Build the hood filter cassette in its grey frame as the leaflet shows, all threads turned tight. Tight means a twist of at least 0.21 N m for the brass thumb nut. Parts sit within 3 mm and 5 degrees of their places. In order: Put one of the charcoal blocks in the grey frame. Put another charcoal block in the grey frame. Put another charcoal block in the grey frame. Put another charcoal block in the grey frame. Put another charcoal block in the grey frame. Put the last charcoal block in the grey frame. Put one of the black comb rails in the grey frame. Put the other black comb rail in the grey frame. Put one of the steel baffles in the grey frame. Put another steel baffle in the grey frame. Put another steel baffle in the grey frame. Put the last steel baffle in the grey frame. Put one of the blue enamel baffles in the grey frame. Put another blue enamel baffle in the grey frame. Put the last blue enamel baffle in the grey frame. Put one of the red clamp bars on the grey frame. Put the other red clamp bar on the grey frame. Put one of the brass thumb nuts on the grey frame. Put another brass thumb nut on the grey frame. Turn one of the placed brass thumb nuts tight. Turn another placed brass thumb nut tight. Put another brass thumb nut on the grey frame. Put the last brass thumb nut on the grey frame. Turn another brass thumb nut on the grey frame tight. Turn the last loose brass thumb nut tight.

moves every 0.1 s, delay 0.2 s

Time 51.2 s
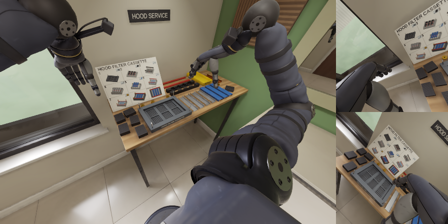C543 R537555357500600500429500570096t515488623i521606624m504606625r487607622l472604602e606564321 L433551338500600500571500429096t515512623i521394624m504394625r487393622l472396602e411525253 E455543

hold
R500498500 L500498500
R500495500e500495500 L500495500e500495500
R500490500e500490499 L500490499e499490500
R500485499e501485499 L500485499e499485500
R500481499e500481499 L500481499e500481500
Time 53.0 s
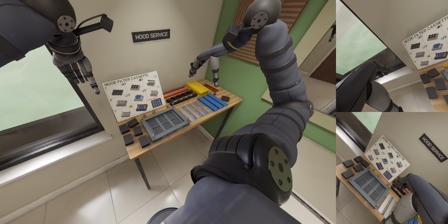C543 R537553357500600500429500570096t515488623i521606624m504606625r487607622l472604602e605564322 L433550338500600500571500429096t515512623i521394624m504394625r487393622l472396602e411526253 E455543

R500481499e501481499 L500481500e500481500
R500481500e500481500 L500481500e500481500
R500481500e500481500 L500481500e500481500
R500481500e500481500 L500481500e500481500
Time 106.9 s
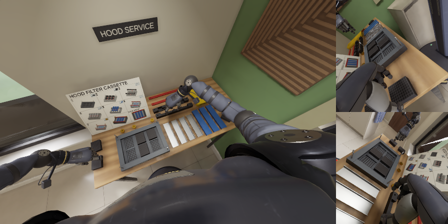C558 R509653348500600500408500461042t515508624i515586625m506544574r490540566l478539560e586607306 L396674275500600500405500468041t515492624i515414626m506457574r490460566l479461559e367568219 E482558

L501512499
L501508499t500496500i500503500
L500504500t500495500
L500501500i500503500
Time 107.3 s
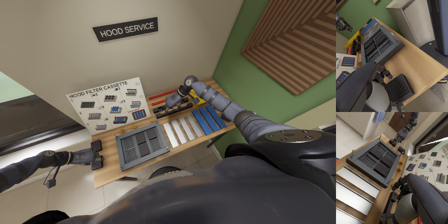C558 R509653347500600500408500461042t515508624i515586625m506544574r490540566l478539560e586607306 L396680275500600500405500469041t515492624i515414626m506457574r490460566l479461559e368571221 E482558

Lt500496500i500504500
Lt500496500i500504500
Li500504500
Lt500498500
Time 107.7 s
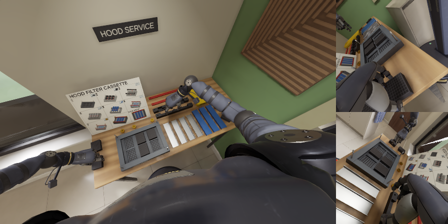C558 R509653348500600500408500461042t515508624i515586625m506544574r490540566l478539560e586607306 L396681275500600500405500469036t515488624i515418626m506457574r490460566l479461559e368572222 E482558

Lt501493499i501508499m500500498r500499498l500500499
Lt501487498i502513498m500500497r500500497l501500497
L500499500t501486498i502514498m500500497
L500492500t500484498i501515498m500500497r500500497
L501484500m500500497r500500497l500500498
L504475501t501484498m500500497l500500498
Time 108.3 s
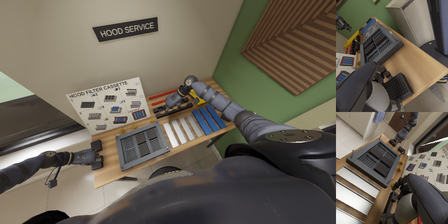C558 R509653348500600500408500461042t515508624i515586625m506544574r490540566l478539560e586607306 L396681275500600500405500469032t515486624i516421625m506457571r490460563l479461557e368572221 E482558

L509469502m500500497r500500497l500499498
L519473504499499500500
L529482507498498501500m500500497r500500497l500499498e498491505
L540491509497498502500
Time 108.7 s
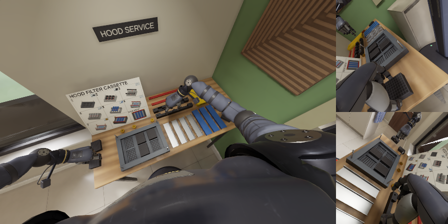C558 R509653348500600500408500461042t515508624i515586625m506544574r490540566l478539560e586607306 L399669276500600500405500469032t515486624i515421625m506457567r491460560l479460554e367566217 E482558

L547497512496498502500
L550500512496498501500m500499498r499499499l500499498
L551500512497497501500
L551500511497497502500e507504541
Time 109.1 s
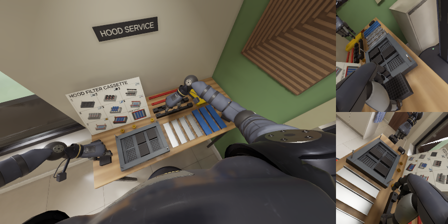C558 R509653348500600500408500461042t515508624i515586625m506544574r490540566l478539560e586607306 L414666279497600496406496466032t515486624i515421625m506457565r491460558l479459553e366564223 E482558

L549500511497497502500m500499499r500499499
L542501510497497501500
L533503507498498501500
L520506504499499501500r500498499
